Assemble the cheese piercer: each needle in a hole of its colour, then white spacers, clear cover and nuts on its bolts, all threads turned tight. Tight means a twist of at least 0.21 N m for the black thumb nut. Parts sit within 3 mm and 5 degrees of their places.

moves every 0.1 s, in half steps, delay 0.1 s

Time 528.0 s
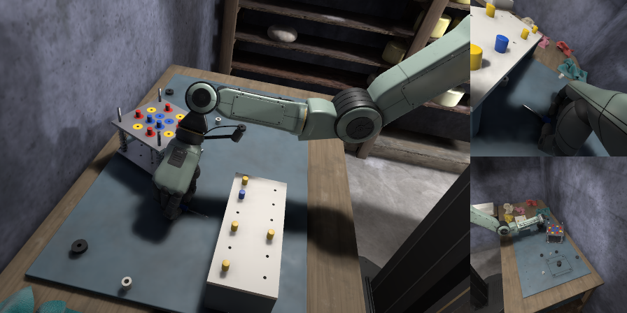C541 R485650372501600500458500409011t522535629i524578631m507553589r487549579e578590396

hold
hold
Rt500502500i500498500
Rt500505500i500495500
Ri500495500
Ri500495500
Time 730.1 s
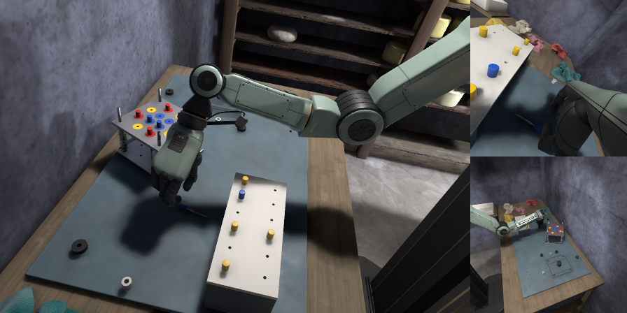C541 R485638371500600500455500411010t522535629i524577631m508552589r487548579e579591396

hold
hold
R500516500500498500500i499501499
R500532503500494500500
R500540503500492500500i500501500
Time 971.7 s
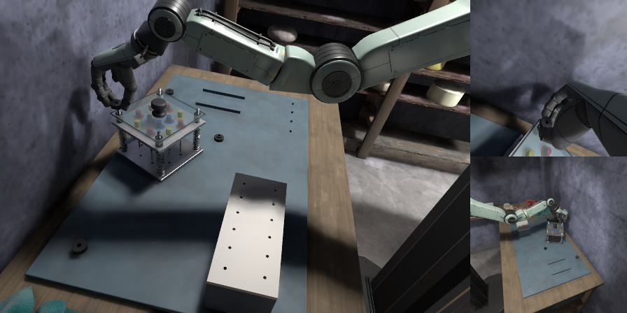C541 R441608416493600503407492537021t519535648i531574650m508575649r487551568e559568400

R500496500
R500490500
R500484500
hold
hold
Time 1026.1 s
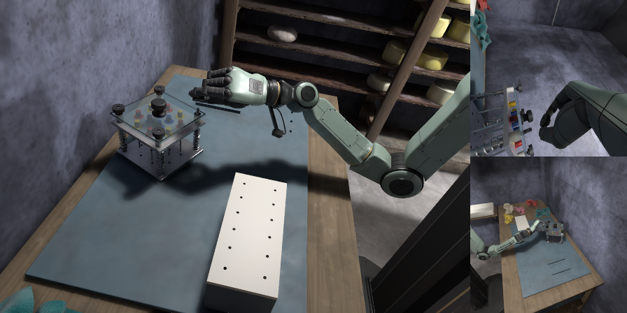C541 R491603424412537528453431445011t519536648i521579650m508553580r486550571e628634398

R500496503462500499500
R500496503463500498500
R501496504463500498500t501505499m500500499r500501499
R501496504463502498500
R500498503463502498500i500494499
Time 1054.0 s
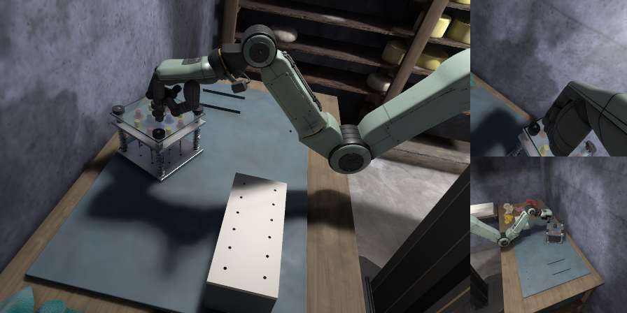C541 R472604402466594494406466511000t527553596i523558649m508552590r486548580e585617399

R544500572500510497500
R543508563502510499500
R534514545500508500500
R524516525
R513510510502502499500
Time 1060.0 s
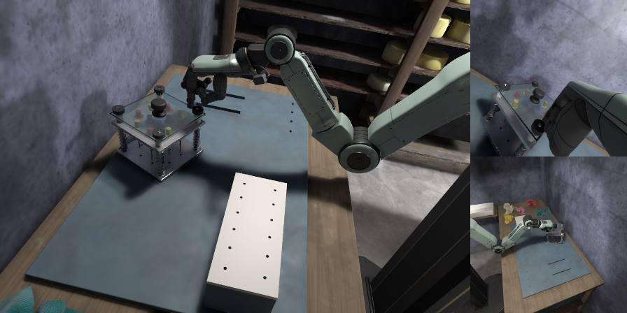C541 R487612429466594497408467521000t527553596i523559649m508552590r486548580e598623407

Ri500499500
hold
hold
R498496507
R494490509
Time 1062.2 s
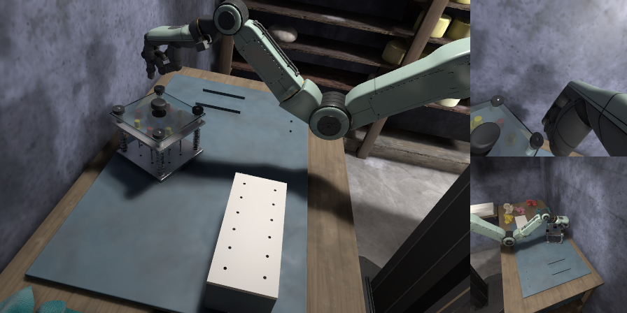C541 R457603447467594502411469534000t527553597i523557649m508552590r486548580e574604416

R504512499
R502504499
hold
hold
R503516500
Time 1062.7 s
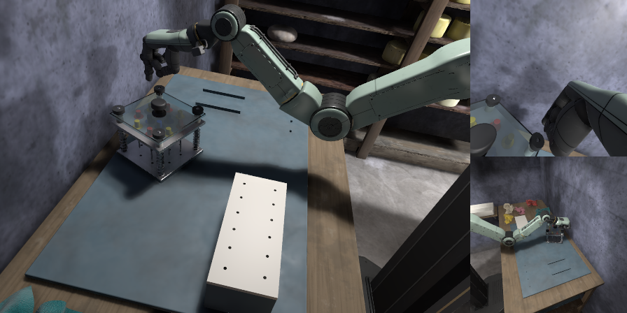C541 R456606448465594503413467536000t527553597i523557649m508552590r486548580e575605415

R507532502
R517532510
R530520517
R543510508
R546502488
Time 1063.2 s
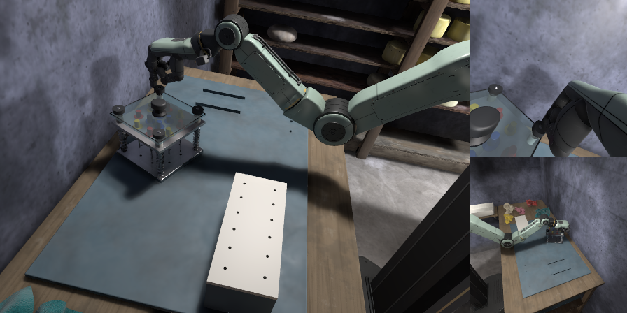C541 R460612450465594503413467536000t527553597i523557649m508552590r486548580e579609416

R538500471
R522500459499500498500
R496498455i501496499
R473498458
R454500475
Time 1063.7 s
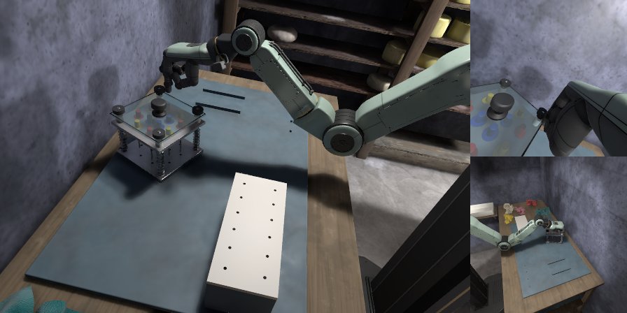C541 R469612445465594503413467537000t527552597i524554648m508552590r486548580e585614412

R448502501i499505502
R459500528
R477498542i498507502
R502498546i499505502
R523498538
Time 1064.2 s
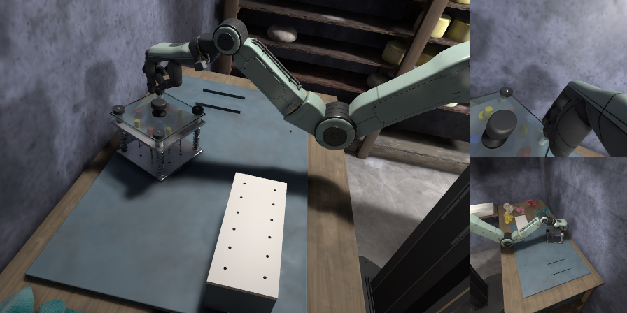C541 R458612445466594502413468536000t527552597i523557649m508552590r486548580e578609413

R539498516
R542498493i500499500
R534500475i500499500
R522500463
R499500456i501495499
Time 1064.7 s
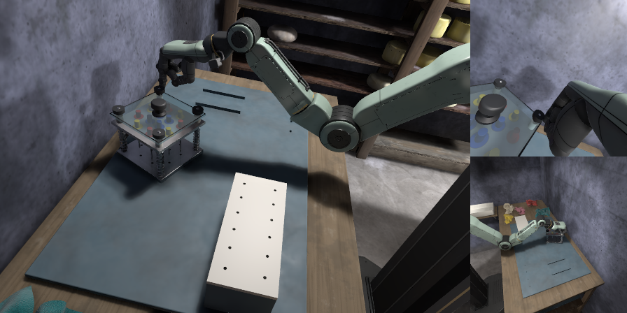C541 R467612449465594503413467537000t527553596i522565651m508552590r486548580e584613414

R474500452i501495499
R450500460i501495498
R442502489502498499500i500502501
R455502524i499503501
R476500545i499503501
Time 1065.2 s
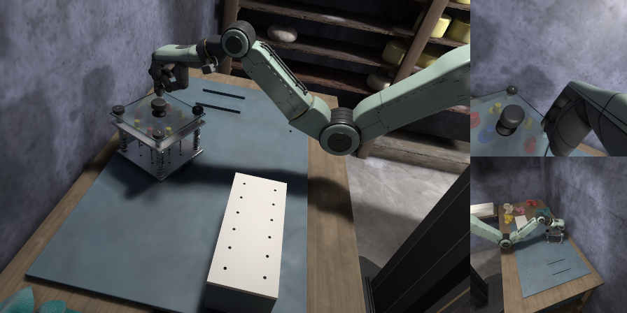C541 R461612440466594503413467536000t527553597i524552647m508552590r486548580e580611411

R502496546
R523496538
R539498518i500499500
R544498502i500499500
R530500493i500498500
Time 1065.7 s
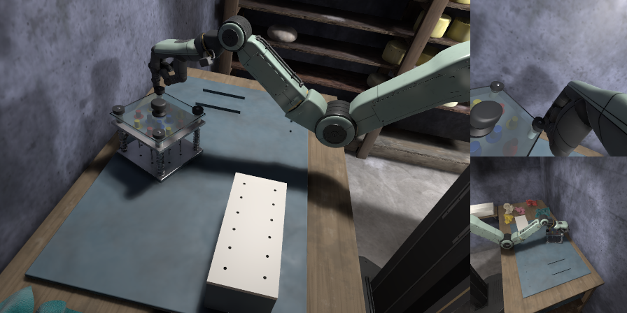C541 R462612450466594503413467536000t527553596i523561650m508552590r486548580e581610415

Ri501496499
Ri501495498
hold
R499500496
R508498481i500500501
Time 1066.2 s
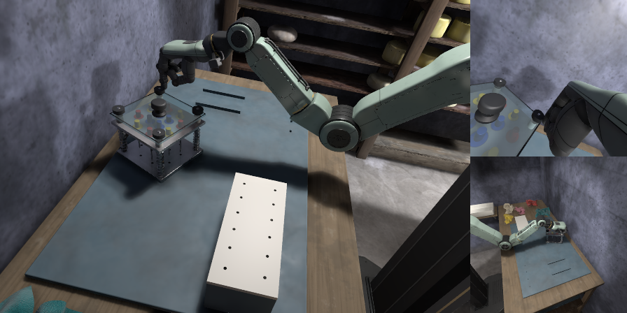C541 R466612450466594503413467536000t527553596i523559649m508552590r486548580e583612415

R514498465
R499500458i500497499
R476498455i501492497
R455500464
R447500490i500499499
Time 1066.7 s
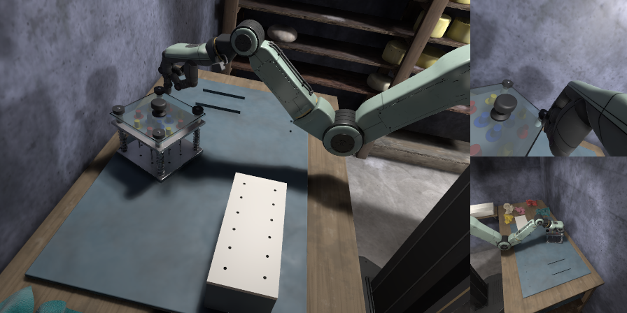C541 R468612443466594503413467536000t527552597i524554648m508552590r486548580e584614411

R454500522i499503501
R470498540i499504501
R495498546
R512498543501502502500i500501500
R515498526i500502500
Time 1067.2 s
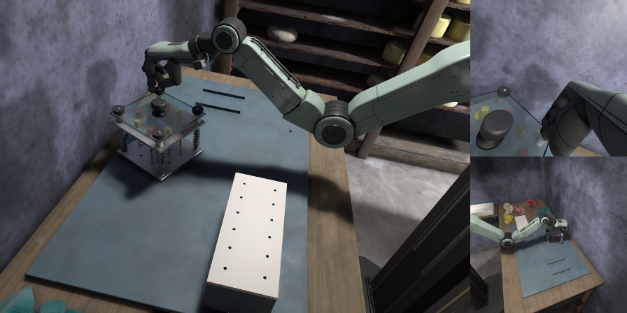C541 R458612446466594503412467536000t527552597i523557649m508552590r486548580e578608414

Ri500501500
R500498497i499502501
hold
R497498500
R498494507
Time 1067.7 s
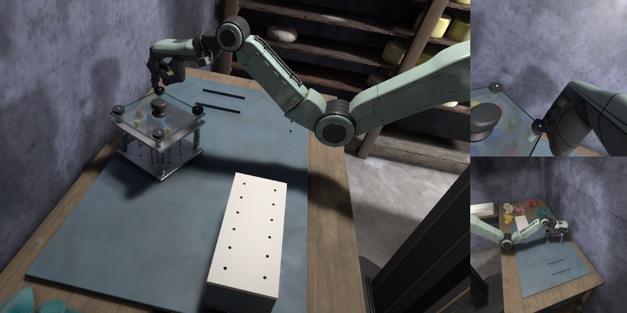C541 R460612449466594503413467537000t527552597i523558649m508552590r486548580e579609415

R498490514i499500500
R497476510i500499500
R498464504
R500474500
Ri500501500
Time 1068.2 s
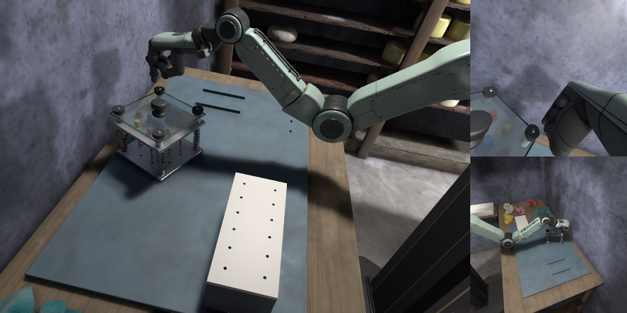C541 R459607451466594503413467536000t527553596i523557649m508552590r486548580e577606417

R500500500
hold
R500498500i500498500
R500490500
R500482500i500499500
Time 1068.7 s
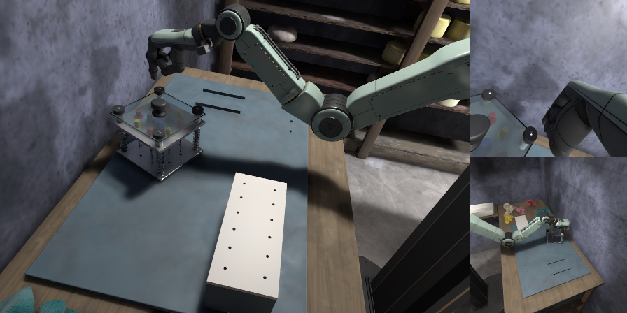C541 R459606451466594503413467536000t527553596i523558649m508552590r486548580e576606417

R500488500i500501501
R500496500
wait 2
Ri500501500
Rt500501509i499511503m500500505
Rt498492533i499530506m499503524
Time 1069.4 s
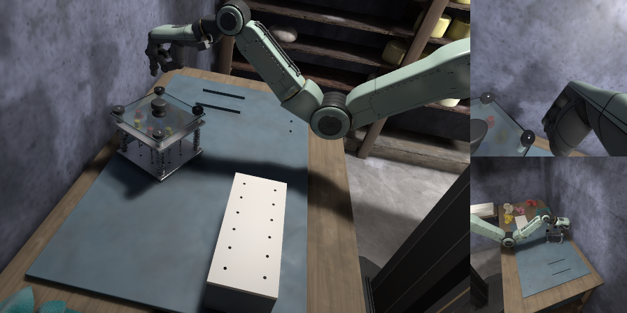C541 R459604451466594503413467536000t527553597i524557649m508552590r486548580e576605417

Rt494464550i502552503m499528548
Rt493438538i505550499m500564550
Rt495446516i506532497m502565531
Ri506522495
Rt500489498m501517500
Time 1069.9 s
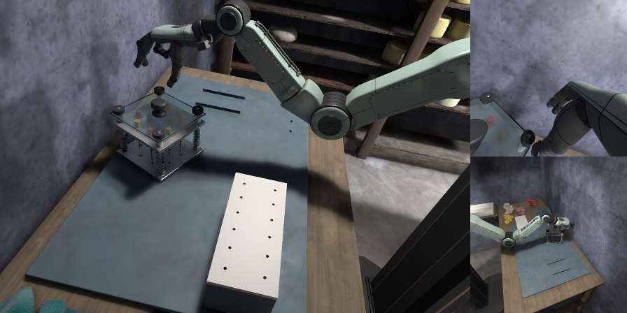C541 R459604451466594503413467536094t520497649i527613653m507609650r486548580e576605417

hold
hold
R494496489502486496500t500501500i500502499m500498500
R488494477502472493500t499505501i500498499m500494500
R480488463506462491500t499508501i500495499m500491500
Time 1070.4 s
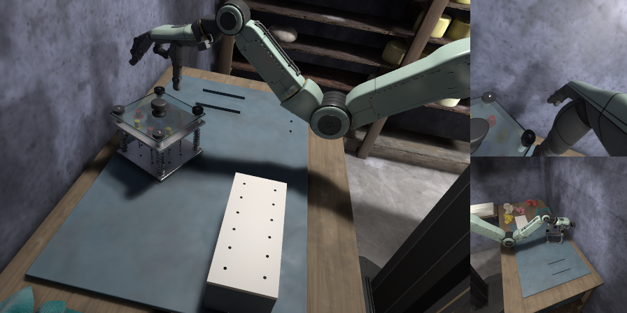C541 R459603450467594502411468532115t520487648i530619651m508625650r486548580e575604418

R472486449506454488500t500510501i500493499m500490500
R465482436506450488500t500510500i500492499m500490500
R461484429506448488500t500510500i500491500m500490500
R460486427505448486500t500510500i500490500m500489500
R463488430505450486500t500511500i500490500m500489500
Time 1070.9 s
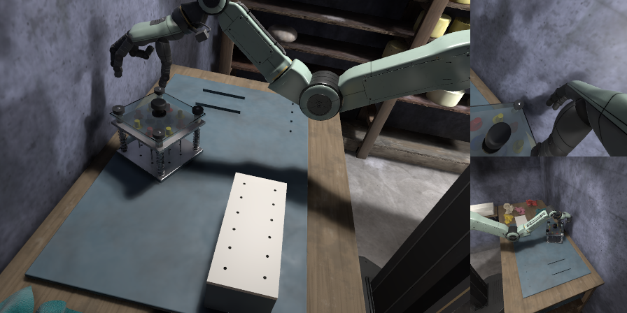C541 R451600435478597496403478489087t519502649i530608650m508610650r486548580e564591420

R470492440504454489500t500511500i500489500m500489500
R474496449504460492500t500510500i500489500m500489500
R478500461504468492500t500510500i500489500m500489500
R482504469504472495500t500509500i500495500m500495500
R488510477504476495500t500502500i500496500m500495500
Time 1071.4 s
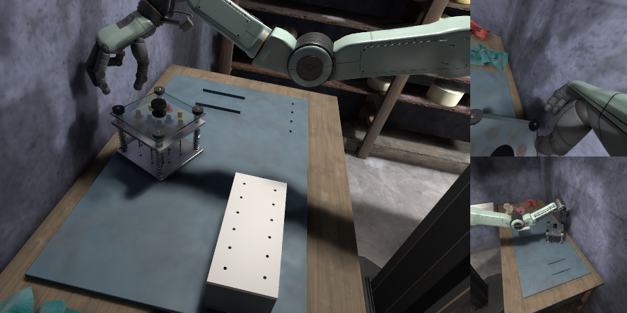C541 R444599419491599495414490450053t519518649i530590650m508592650r486548580e552568419

R492514486502480496500t500503500
R498508494500488497500t500500499m500499500
R500502500t500506499i500497499m500498499r500500498
Rt500501500i501500500m500499500r500500499
Rt500501500i501500500
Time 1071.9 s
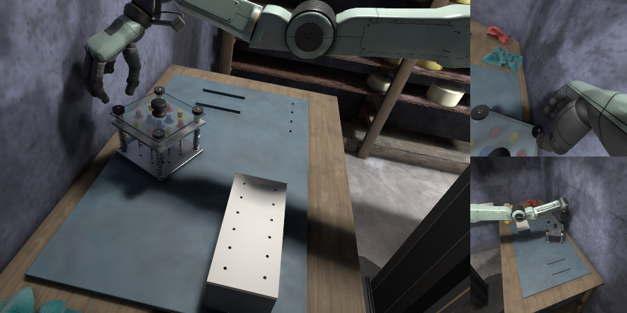C541 R442601416495600496423494437043t520524648i530586650m508587650r486549580e547554419

R500500500i500502500m500501500r500500501
R500510500i500501500
R500524500
R500534500
R499540498501500502500
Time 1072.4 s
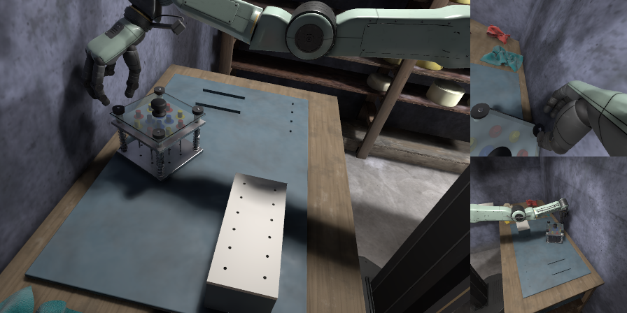C541 R442604416495600495422493437042t520525648i531587650m508587649r486548580e548555419

R499534498
R500524500
R500512500
hold
hold
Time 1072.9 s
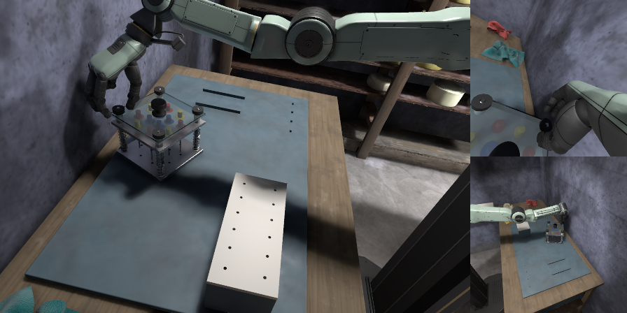C541 R442612416494600496422493437042t520525648i531587650m508587649r486548580e548558418

hold
Rt500503500i500496500m500497500
Rt500504500i500495500m500496500
Ri500495500m500496500
Rt500503500i500495500m500496500
Rt500503500i500495500m500496500
Ri500495500m500496500
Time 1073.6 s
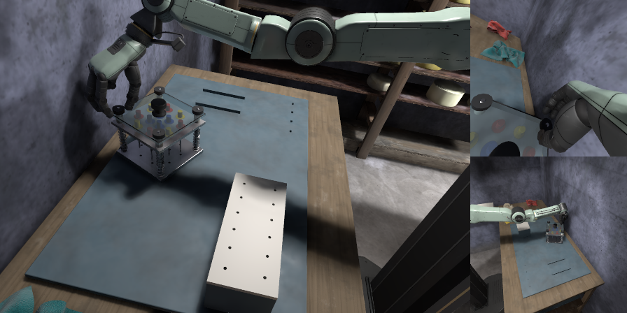C541 R442612416494600496422493437033t520529648i531581650m508582649r486548580e548558418

Rt500503500i500495500m500496500
Rt500498500i500495500m500496500
Ri500495500m500496500
Ri500495500m500496500
Ri500495500m500496500
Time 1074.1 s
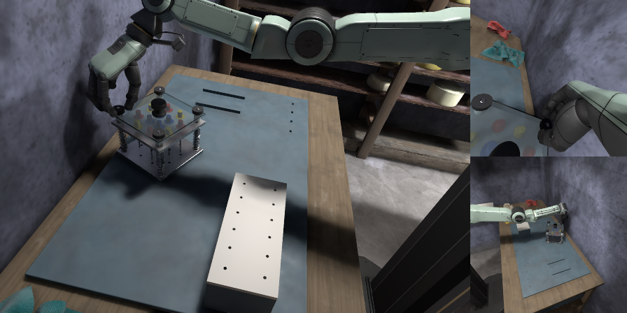C541 R442612416494600496422493437025t520530648i531573650m508576649r486548580e548558418

Ri500495500m500496500
Rt500501500i499499499m500500499
R501500502t500508499i499497498m500498498r500500499
Rt501516497i498493497m500494497r500500496
Rt502522494i498489496m499490496
Rr500500496
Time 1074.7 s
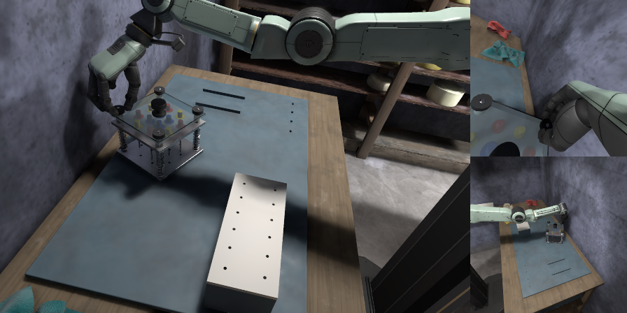C541 R442612416494600496422493437020t520532648i531569650m508573649r486549578e548557418

Rt501521494i498488496m499489496r500500497
Rr500500497
Rr500501497
Rr500501497
hold
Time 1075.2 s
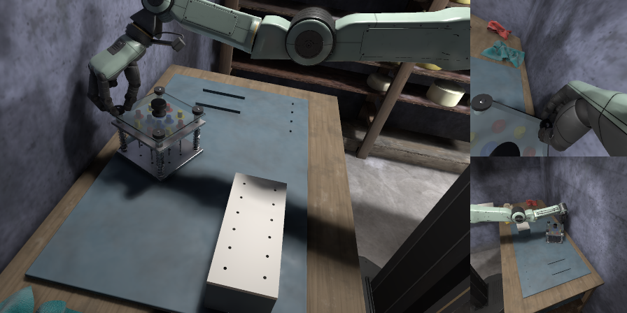C541 R442612416494600496422493437018t520533648i531568650m508572649r486549572e548558418

R500498503500508500500r500501497
R498498501500520500500
R498500501500526500500
R500500500500526500500r500501498
R498500501500532500500
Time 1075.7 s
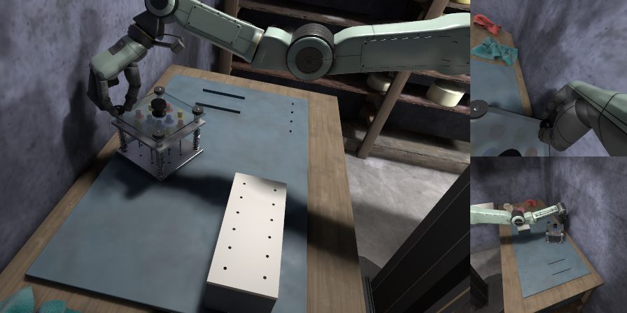C541 R441612416494600496415493447018t520533648i531568650m508572649r486550569e550567416

R498500501500546500500
R498500501500554500500
R497500500500556500500
R497500500503556500500
R497500500503556500500
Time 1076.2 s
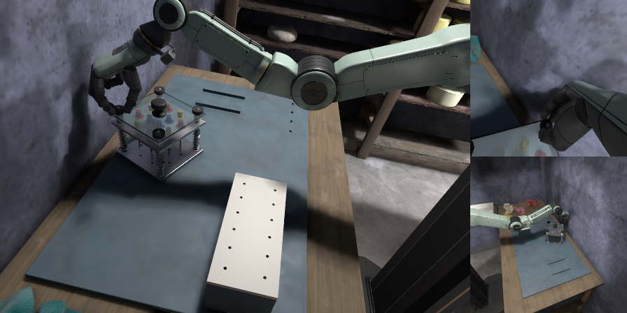C541 R441612416493600499401493488018t519532648i531567650m508572649r486551567e555581409

R496500501500556500500
R496500501500556500500
R496500501502558499500
R497500502502558499500t505522494i498491497
R497500502502556499500
